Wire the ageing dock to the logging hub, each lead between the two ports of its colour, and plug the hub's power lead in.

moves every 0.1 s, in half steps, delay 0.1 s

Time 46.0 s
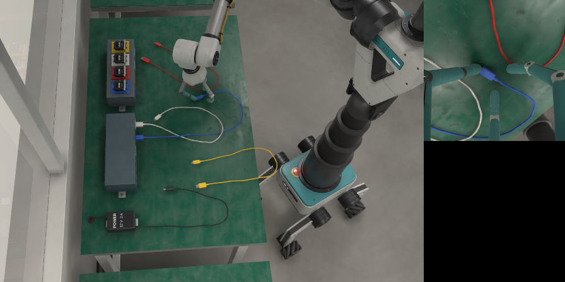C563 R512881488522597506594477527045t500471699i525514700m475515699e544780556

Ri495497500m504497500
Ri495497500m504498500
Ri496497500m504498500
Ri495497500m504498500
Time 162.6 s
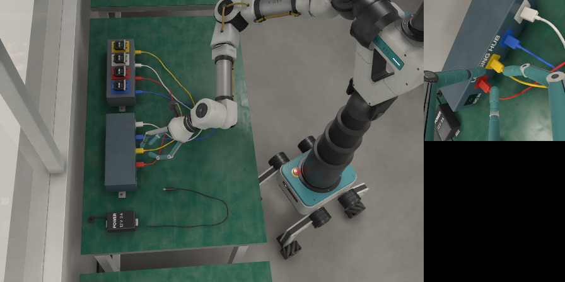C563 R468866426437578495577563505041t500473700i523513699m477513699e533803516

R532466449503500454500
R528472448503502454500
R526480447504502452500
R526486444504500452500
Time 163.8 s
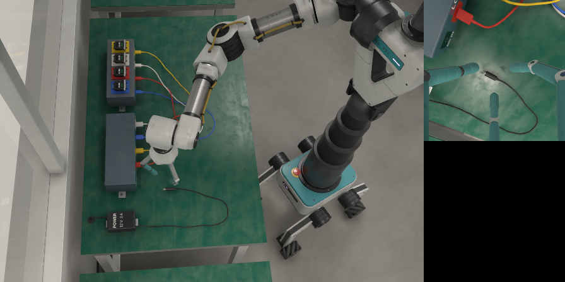C563 R483865402505600501600495506055t500466700i530517699m470517699e528793479

R512542474501500476500
R509538485501500486500
R506524495501500493500
R504512498
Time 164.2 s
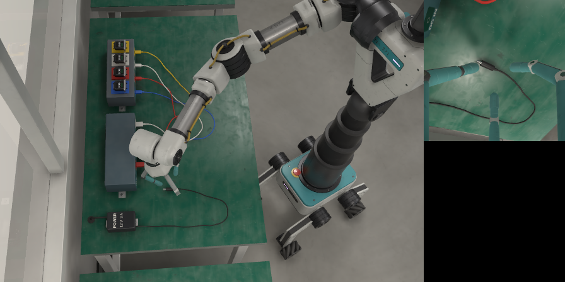C563 R486871396522598501597478506055t500466700i530517699m470517699e532791464

hold
hold
hold
hold
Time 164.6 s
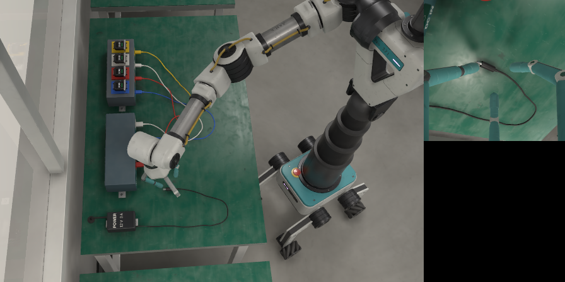C563 R486873396523597501597477506055t500466700i530517699m470517699e533791462

hold
hold
R506496502
R507496501
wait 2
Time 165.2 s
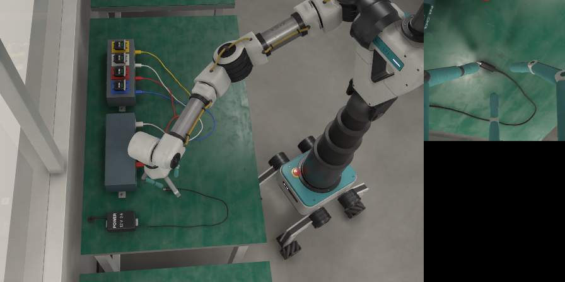C563 R486873396523597501597477506055t500466700i530517699m470517699e533791462

R504498501
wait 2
R509500502
R514506501
R514514501
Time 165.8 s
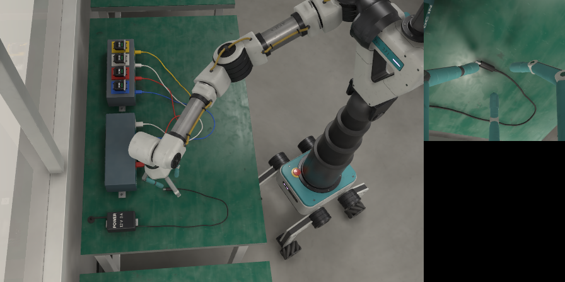C563 R487874396523597501597477506055t500466700i530517699m470517699e533792463

R513520500
R510524500500502500500
R507524501
R506520499
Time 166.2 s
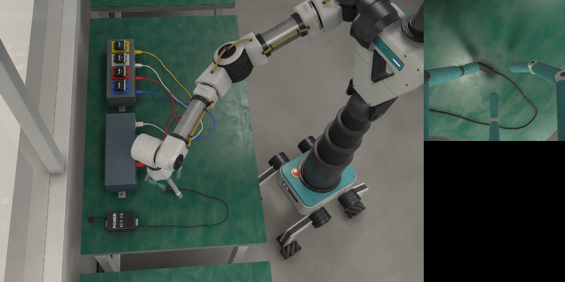C563 R488878396523597501597477505055t500466700i530517699m470517699e534794463

R504514501
R504510501
R504508501
hold
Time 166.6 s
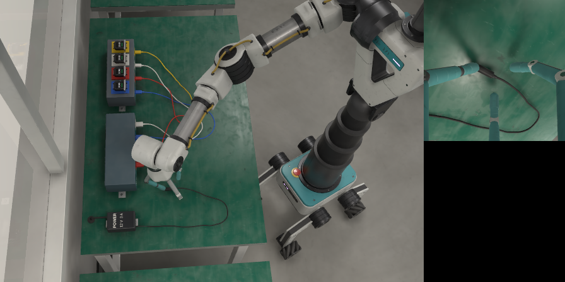C563 R488879396523597501597477505055t500466699i530517699m470517699e534795462

hold
hold
Ri498499500m502499500
Ri496498500m504498500
Ri496498500m504498500
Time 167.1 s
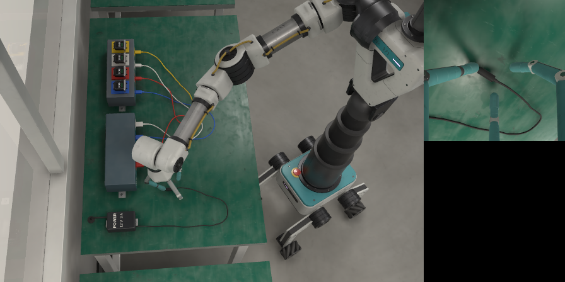C563 R488880396523597501597477505054t500466699i529516699m471516699e534795462

Ri496498500m504498500
Ri496498500m504498500
Ri496498500m504498500
Ri496498500m504498500
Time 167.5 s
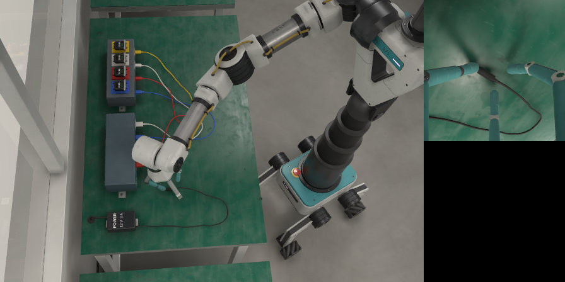C563 R488880396523597501597477505046t500466699i523514699m477514699e534795462

Ri496498500m504498500
Ri496498500m504498500
Ri496497500m504498500
Ri496497500m504498500
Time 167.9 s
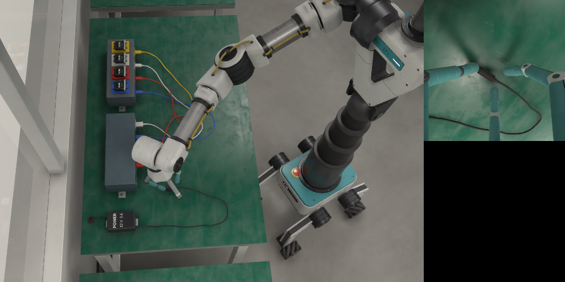C563 R488880396523597501597477505040t500466699i519511699m481511699e534795462

Ri496498500m504498500
Ri496498500m504498500
Ri496498500m504497500
Ri496498500m504497500
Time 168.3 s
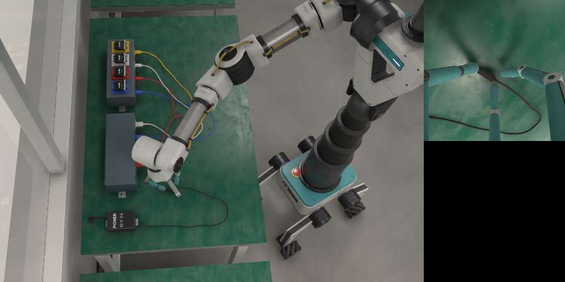C563 R488880396523597501597477505032t500466699i514508699m486509699e534795462

Ri496498500m504497500
Ri496498500m504498500
Ri496497500m504498500
Ri496497500m504498500
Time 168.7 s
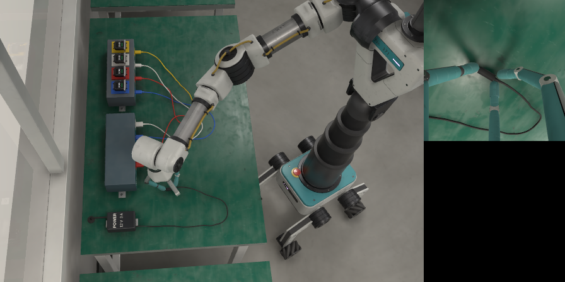C563 R488880396523597501597477505025t500466699i509506699m490506699e534795462

Ri496497500m499500500
Rt500503499i497498498m504498498
hold
hold
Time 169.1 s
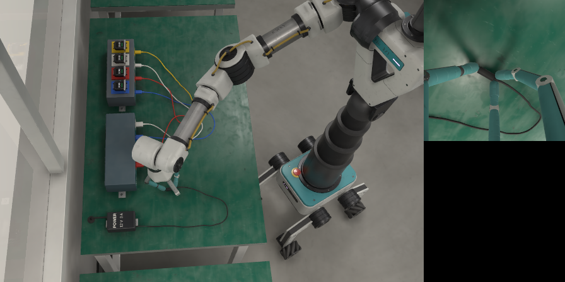C563 R488880396523597501597477505022t500466699i507504699m491505699e534795462

Rt500503500i497498499
hold
hold
Rt500507499i492495497m508494497
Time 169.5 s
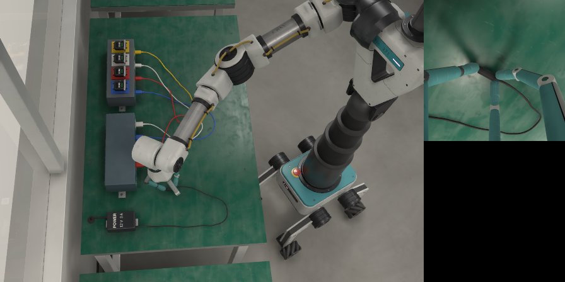C563 R488880396523597501597477505022t500466699i508504699m492505699e534795462

R504498501500500503500t500513497i485491493m515491493
R507496501499500514500t500518496i480488491m520488491e489512540
R512496501499500527500i480489491m520488491
R516496502498500539500i480489491
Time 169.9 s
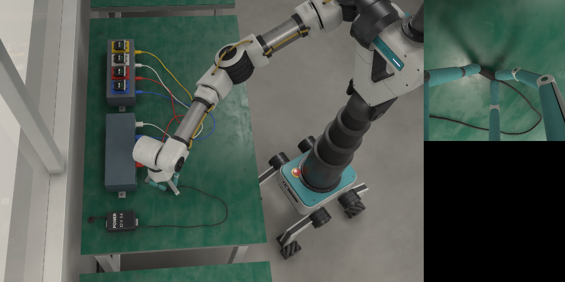C563 R488880396521598501598479505018t500470698i507504699m493505699e534795464

R519498502499500544500t500513497i479489491m521488491
R518494499497500546500m521489491
R518494499497500546500
R517496501497500546500
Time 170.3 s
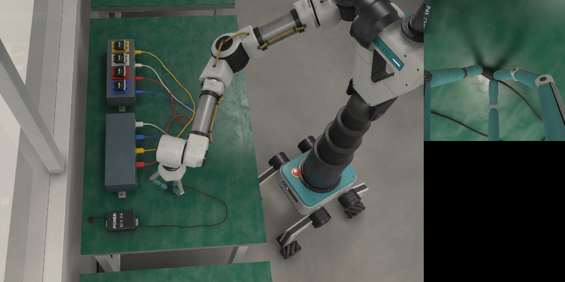C563 R488880396495600500600505505015t500472698i506502699m493503699e532802480

R517498501497498546500
R517498501496498548500
R517500498496500545500
R514498498497500533500
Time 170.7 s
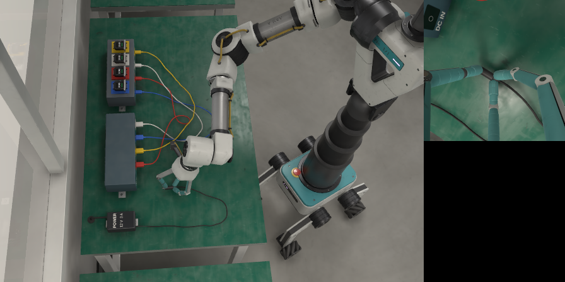C563 R488880397470595499595530505015t500472698i506502699m493503699e533806487

hold
hold
hold
hold
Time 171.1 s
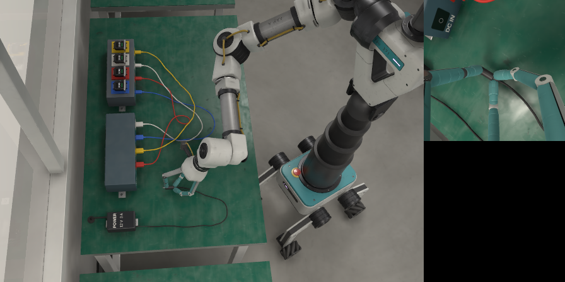C563 R489879396460591498591540505015t500472698i506502699m493503699e534807488

hold
hold
hold
R501498498
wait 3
R500486500t500513497i481490491m521490491
R498474503t500511498i483491493m519491493
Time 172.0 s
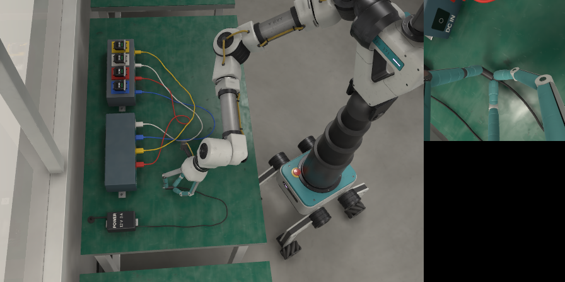C563 R489880396460591498591541505015t500472698i506502699m493503699e534807488

R487460510500500503500t500510498i484492493m517492493
R475454519501498506500t500509499i485493494m516492494
R452464529501498508500t500509498
R433484537500498510500i485494494m515493494
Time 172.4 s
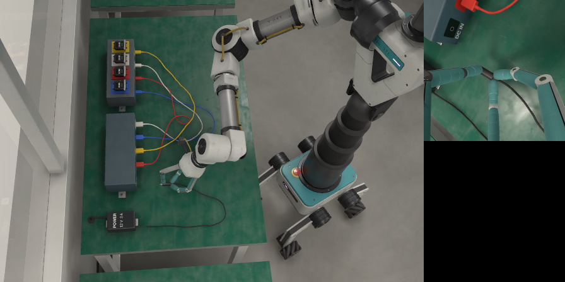C563 R485873399457590497590543505015t500472699i506502699m493503699e532804490

R428508535500498510500
R433524524t500508498i486494494
R450528512
R465526506
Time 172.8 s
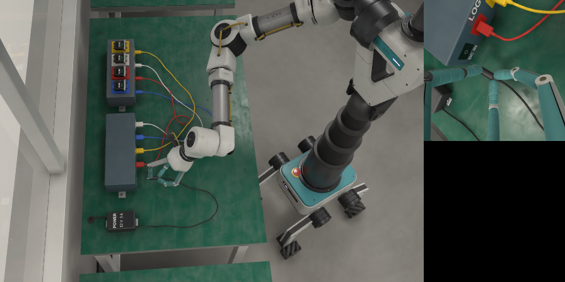C563 R475875403454589497589546506015t500472699i506502699m493503699e532804493

R480516503i486494495
R492508501499500502500m514493495
hold
hold
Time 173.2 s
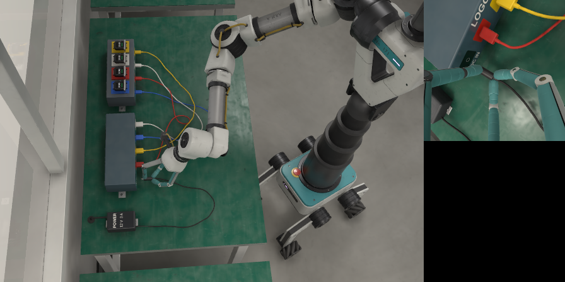C563 R471878403454589497588546506015t500472699i506502699m493503700e532804492

hold
R497496498500504500500
R492494497500506500500
R488494496498510499500
R488494496500510497500
